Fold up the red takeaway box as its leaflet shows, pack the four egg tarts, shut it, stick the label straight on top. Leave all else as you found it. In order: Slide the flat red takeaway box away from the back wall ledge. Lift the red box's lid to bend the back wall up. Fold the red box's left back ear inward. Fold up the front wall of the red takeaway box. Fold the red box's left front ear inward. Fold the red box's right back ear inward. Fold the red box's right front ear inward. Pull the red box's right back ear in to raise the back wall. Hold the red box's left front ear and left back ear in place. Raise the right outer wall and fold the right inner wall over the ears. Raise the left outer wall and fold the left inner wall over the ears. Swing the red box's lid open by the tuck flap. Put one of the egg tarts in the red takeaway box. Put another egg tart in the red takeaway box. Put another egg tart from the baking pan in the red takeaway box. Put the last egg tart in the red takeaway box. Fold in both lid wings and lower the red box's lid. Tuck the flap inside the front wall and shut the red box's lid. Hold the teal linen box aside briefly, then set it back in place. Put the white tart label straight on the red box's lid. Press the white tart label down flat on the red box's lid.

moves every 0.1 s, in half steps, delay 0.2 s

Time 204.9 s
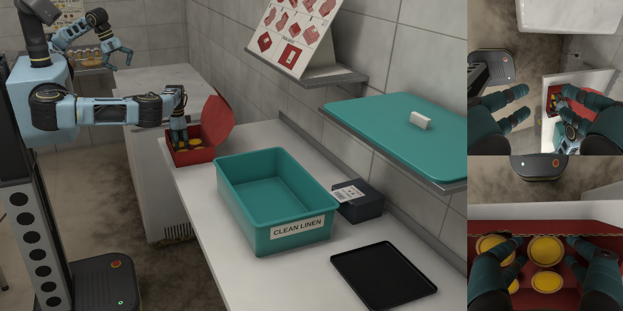C529 R441681604500600500466500594066t519459631i519541631m481541631r481460631e432613529 L380616653534594498588469536041t519528613i519471613m481471613r481528613e297598677

hold
R499496498
hold
R499492498
R499488498
R499468498e502480499
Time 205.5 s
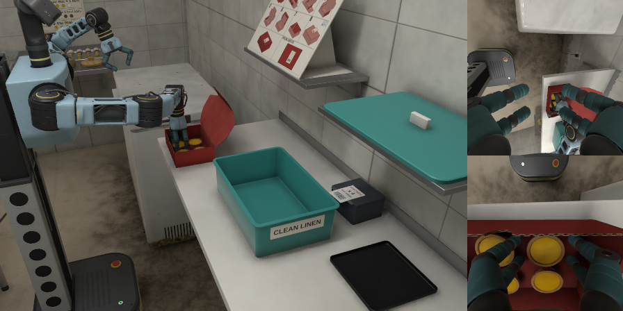C529 R441681604500600500466500594067t519458631i519542631m481542631r481459631e432613529 L380616653534594498588469536041t519528613i519471613m481471613r481528613e297598677

R499444498e505466497
R499412496
R500394492500496502500
R505400472501480502500
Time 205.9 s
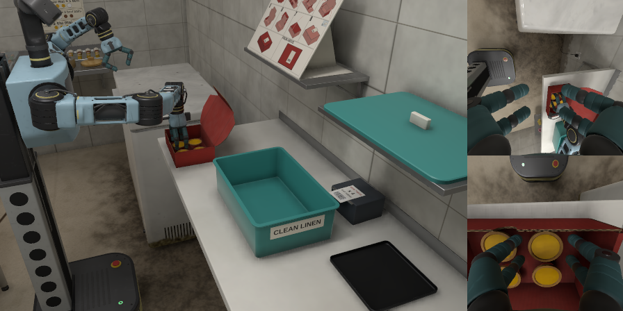C529 R441676604501600500466500594067t519458631i519542631m481542631r481459631e433609529 L380616653534594498588469536041t519528613i519471613m481471613r481528613e297598677

R510420451503460503500
R513444431506442501500
R516458418506430501500
R516464411506426500500e514484411
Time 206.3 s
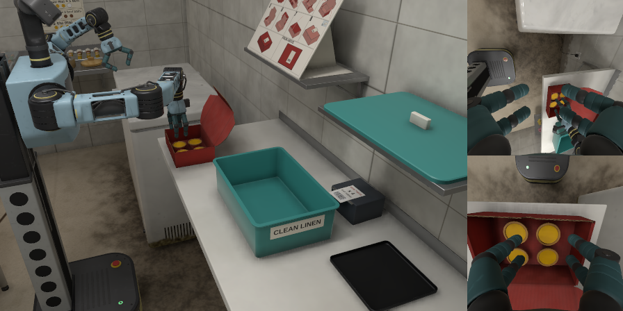C529 R442661600500600501455498589067t519458631i519542631m481542631r481458631e435603521 L380616653534594498588469536041t519528613i519471613m481471613r481528613e297598677

R516468409506422500500
R516470409507422498500
R518470410507422498500
R519470408507422498500
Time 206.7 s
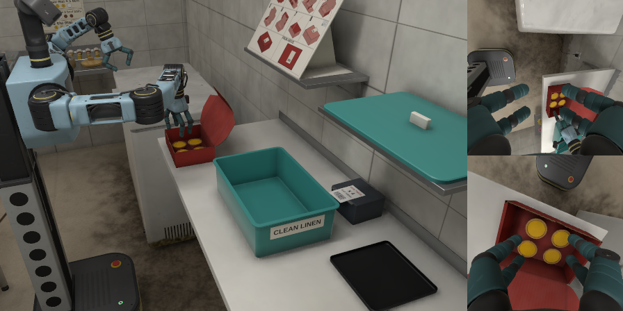C529 R445655587499600505424496565067t519458631i519542631m481542631r481458631e437601506 L380616653534594498588469536041t519528613i519471613m481471613r481528613e297598677

R519470408507422498500
R516470409507422498500
R516470409507422496500e480492415
R516470409508422494500
